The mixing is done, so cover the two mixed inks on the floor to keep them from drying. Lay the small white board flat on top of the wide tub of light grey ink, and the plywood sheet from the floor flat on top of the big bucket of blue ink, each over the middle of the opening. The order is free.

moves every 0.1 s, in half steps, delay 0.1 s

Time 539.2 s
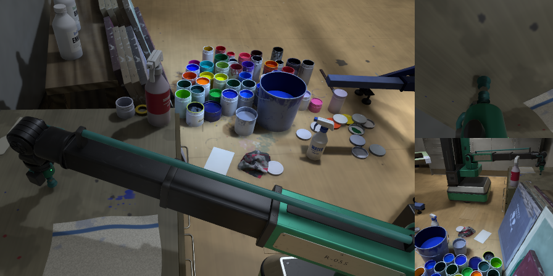C544 R408677389496599510592508462040e434631378

hold
R506488500
R514468503501500504500
R534452506504502513500
R559446509506508523500
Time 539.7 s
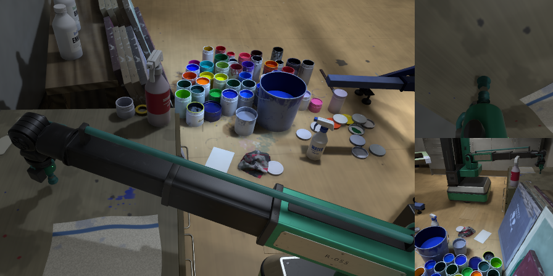C544 R410672390494599511592510462040e436629378

R578450510507512530500
R585464511506516531500
R593472514506520531500
R595480519503522528500
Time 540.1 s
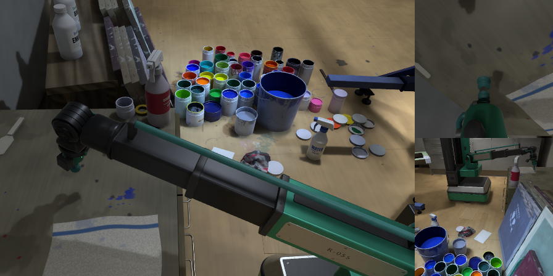C544 R427662392474595517583531454040e460622376

R602486520500522523500
R605488520497524511500
R609492521493526504500
R609494524493526501500
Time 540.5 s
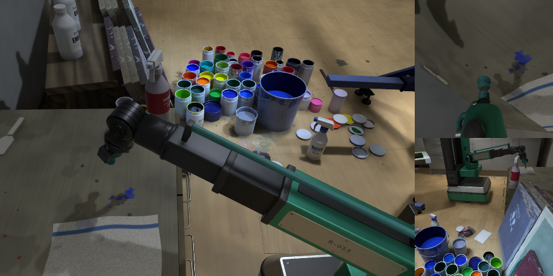C544 R450659397465591522568541440040e487621377

R605498526493524501500
R605498529493524501500
R606502536493526501500
R602506540496526501500
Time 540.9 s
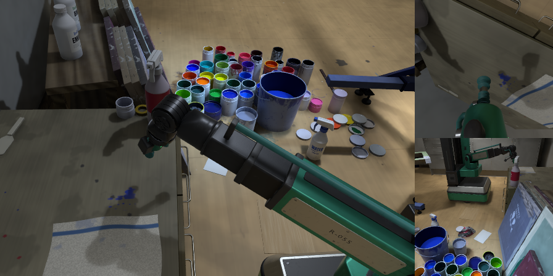C544 R473659403467592523555538426040e508621380

R597512547496526501500
R593518554496526501500
R588526562496526501500
R579532568497526500500
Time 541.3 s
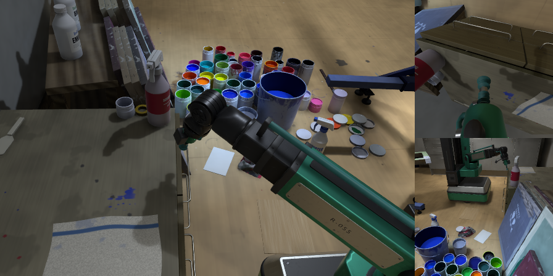C544 R494662414471592525539536415040e526623387

R571538574499526501500
R563542581499526504500
R554546582497526503500
R546550584497526503500
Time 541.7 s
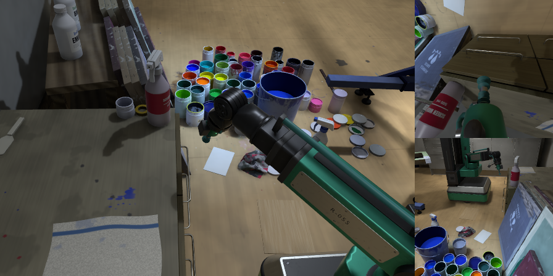C544 R509671431474592529520534408040e539630398

R541552586499526504500
R537556588499526504500
R532558586499526504500
R530560584497526506500
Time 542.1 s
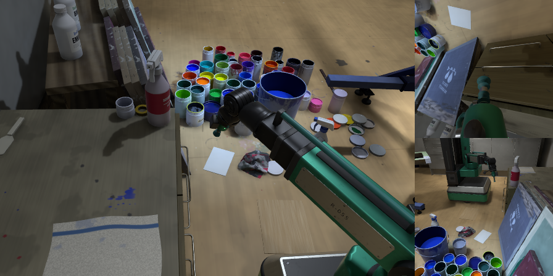C544 R518683450477592532501533406040e544640414

R527564583497526506500
R524566583497526506500
R522568582497524506500
R520570579499524507500
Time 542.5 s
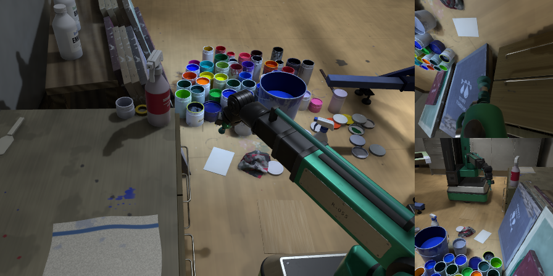C544 R523695467479592534483530406040e547651430

R515572578499524507500
R515578578496526507500
R514578574496526507500
R513582572497524508500
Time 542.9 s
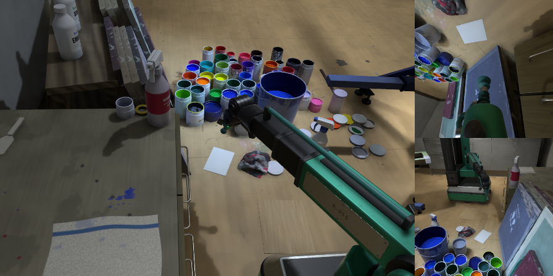C544 R527714486480591535462526411040e549665445

R511582568497524508500
R510586564497524508500
R508590559499524507500
R510592558499526507500
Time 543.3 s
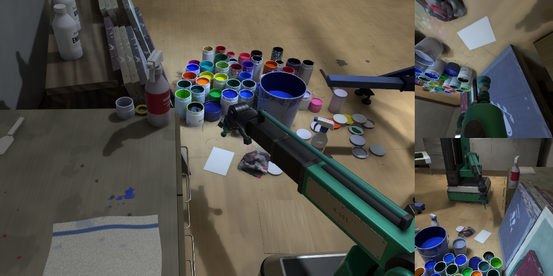C544 R529730499481591537447522418040e549682460

R506592554492524506500
R504594550484524504500
R503596545479522499500
R504590538473520493500
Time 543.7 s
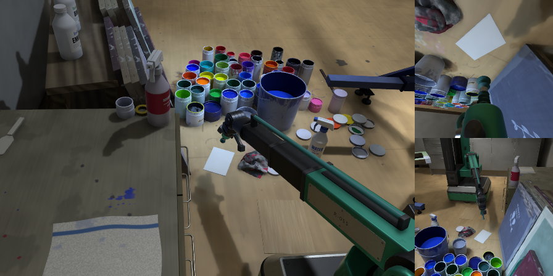C544 R531754513484593533430513430040e549699473

R501576530473514490500
R501558521479506493500
R500538511487502496500
R500514506494500497500
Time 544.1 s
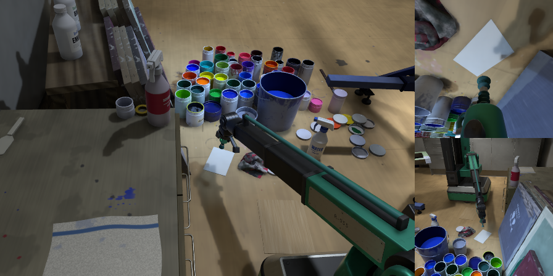C544 R531769519492598517425505434040e545712488

hold
R500498500
hold
R500506500
R500518500e500520500
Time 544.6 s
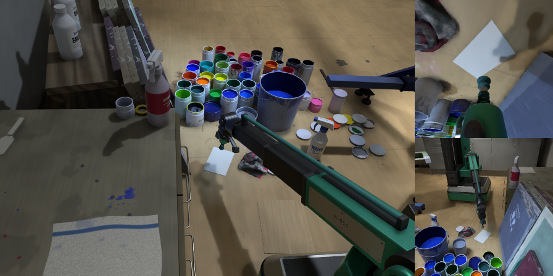C544 R531770519493599516425505434040e544714490

R500534500e500536500
R500546500e500546500
R500550500e500550500
R500550500e500550500
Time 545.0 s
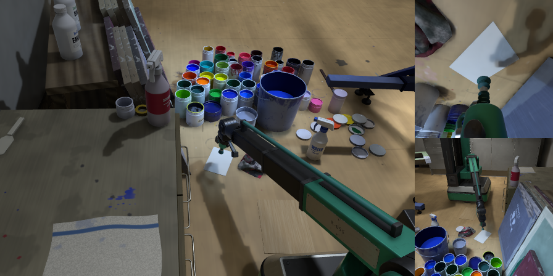C544 R531778519493599516425505434040e544721490

R500544500e500544500
R500530500e499532499
hold
hold
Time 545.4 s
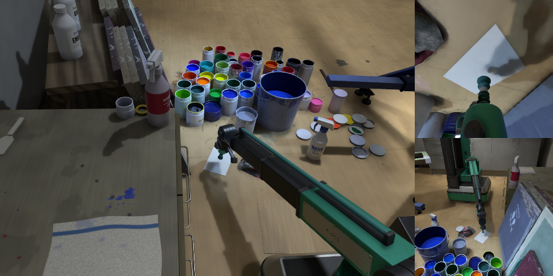C544 R531787519493599516425505434040e544730490

hold
hold
hold
R500510506493506499500
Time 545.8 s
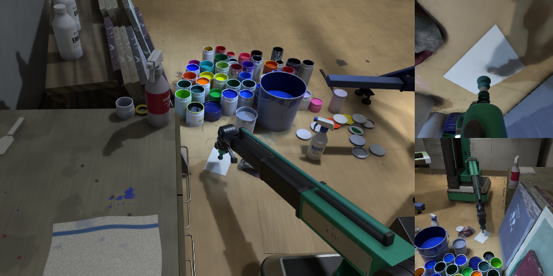C544 R531786519493599516425505434040e544731490

R499520510484512496460
R499526513482516493500
R499526513482516493500
R500528508486512494500
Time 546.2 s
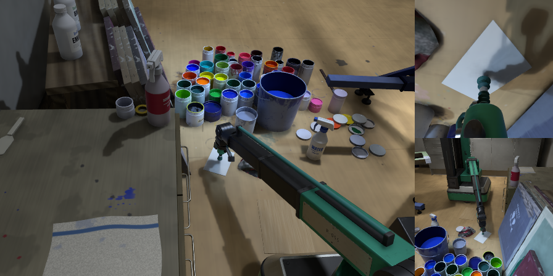C544 R531790521497600507420502440040e542734495

R500526506492506497500
R500522503
R500516500
hold
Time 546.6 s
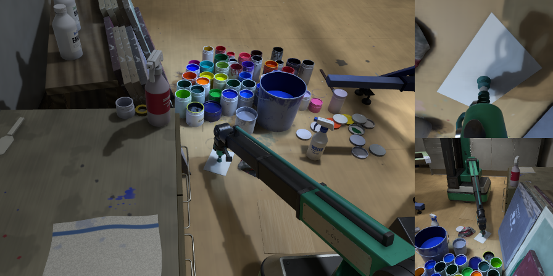C544 R531795522500600500417500444000e540738501

hold
R500496500
R500480500
R500456500506498503500
R501436501513496504500
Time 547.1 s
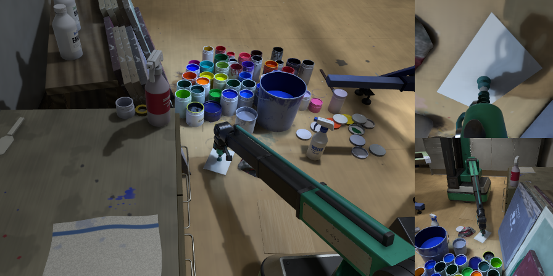C544 R531792522499600500417500444000e540737501

R503414503521494507500
R504398504528492511500
R504394507533490513500
R506404508530490510500
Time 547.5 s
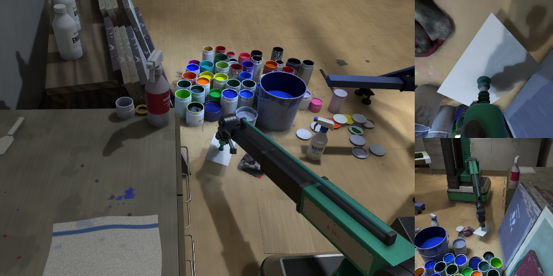C544 R531773523492598518420504440000e544721494

R506426508518492504500
R504450507507496501500
R501474504503498500500
R501494501
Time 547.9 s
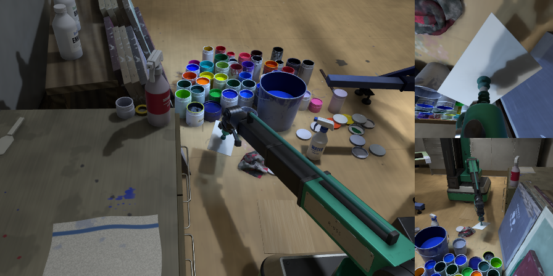C544 R532758525488595529423509437000e548708488

hold
hold
R501494518506496500500
R506486540513492501500
R514480565520488500500
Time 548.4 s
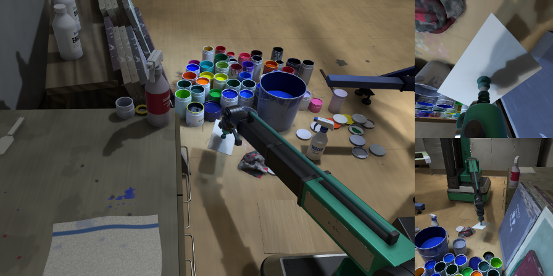C544 R532758526487595530423510436000e548707489

R521476583521484499500
R531474593513480493500
R539476596501480487500
R546484592487480482500
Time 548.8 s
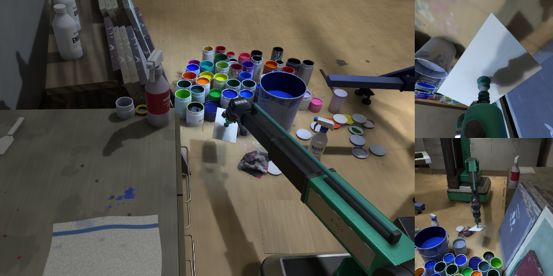C544 R537753543485590540432520430000e553704501

R551490582477482480500
R555496578473482482500
R562504576470482484500
R562516568470482487500
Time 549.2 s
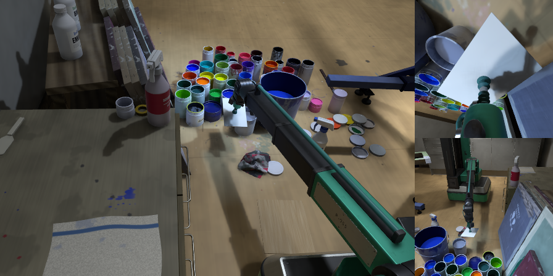C544 R546750560492596528444518419000e558700526

R562528565472482489500
R555544552475486491500
R541554535483494494500
R527552521492498497500
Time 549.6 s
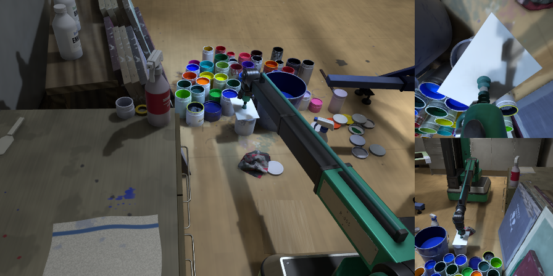C544 R561756576499600504457503410000e567704550

R514540509
R506526503
R501518501
R500510500
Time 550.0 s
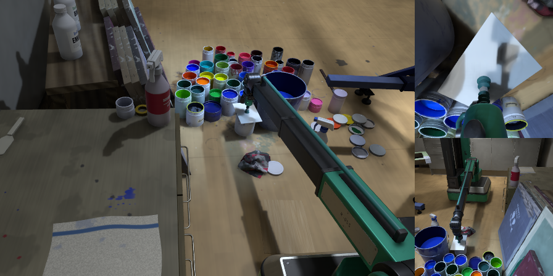C544 R565765579500600500458500409000e570713555

R500504500
hold
hold
R500500500500500500530
hold
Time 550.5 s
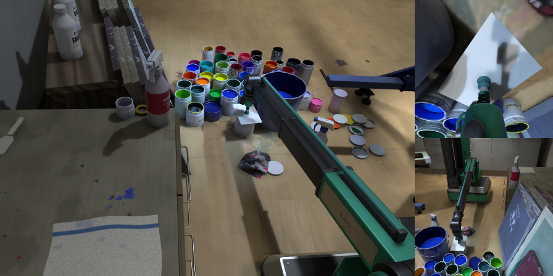C544 R565767579500600500458500409000e570714555

hold
hold
hold
hold
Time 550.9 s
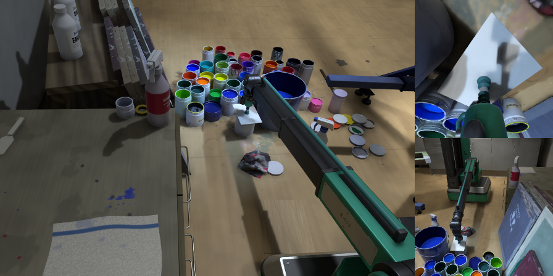C544 R565767579500600500458500409040e570714555

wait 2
R501480496
R504460487504500501500
R510446462514500503500
R517442438524500504500
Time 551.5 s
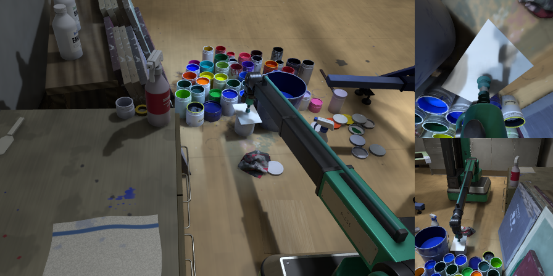C544 R565762578500600501458501409040e571710553

R523450415531500506500
R527468402535500507500
R530480394538500507500
R531490395534500506500
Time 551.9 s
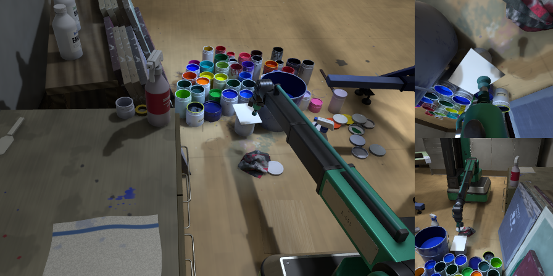C544 R571752558495596526458522412040e577701526

R531496393525500503500
R531500393517500503500
R530504397
R530508397499500499500
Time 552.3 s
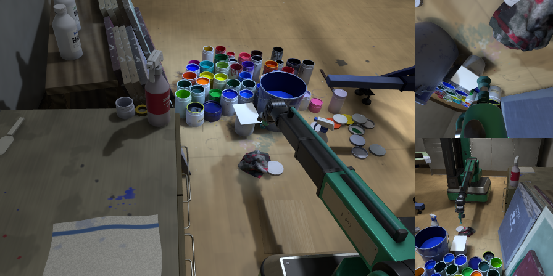C544 R577751537492591542457535417040e586702493

R531510395496500499500
R530514397496500499500
R529520395
R529524395496500499500
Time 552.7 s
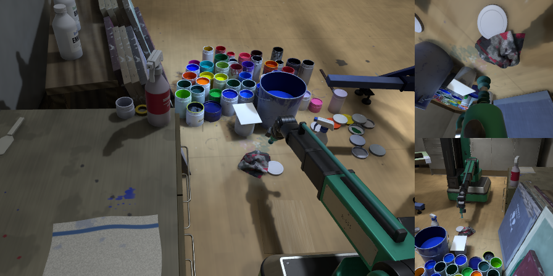C544 R585754512493591540457534416040e592703471

R530526397
R530530397496500499500
R528532401
R528538401496500499500
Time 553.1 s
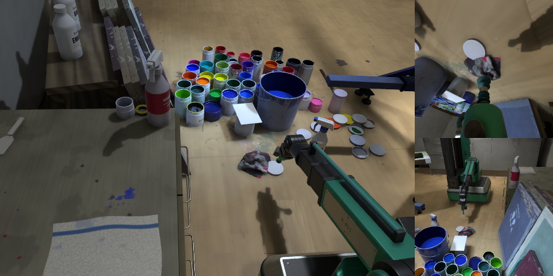C544 R591760489494592538458532415040e598707450

R527542402
R527544405496500499500
R527550405489500497500
R524552411482502496500
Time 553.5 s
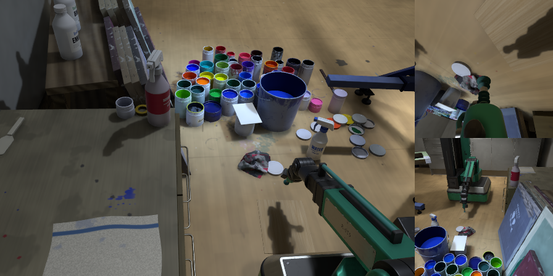C544 R598769468494593535458530414040e603714430

R524554417475502494500
R523554421469500494500
R517546438472500497500
R511532458480500497500
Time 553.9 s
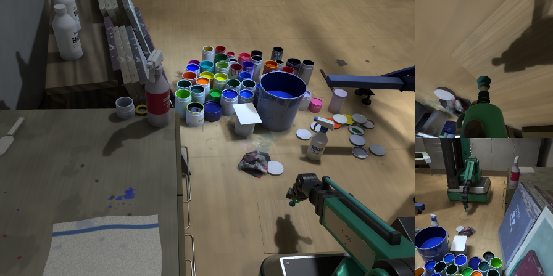C544 R602780452498598519458517411040e606721421

R507518479490500499500
R503504494
hold
hold
R497510497494500500500
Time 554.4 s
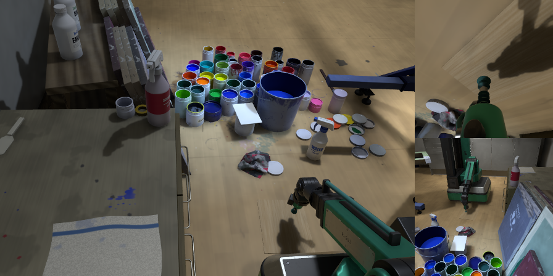C544 R604784446499599511458509410040e607724419

R497524494490500499460
R497534494487500499500
R499538493486500497500
R499534496490500499500
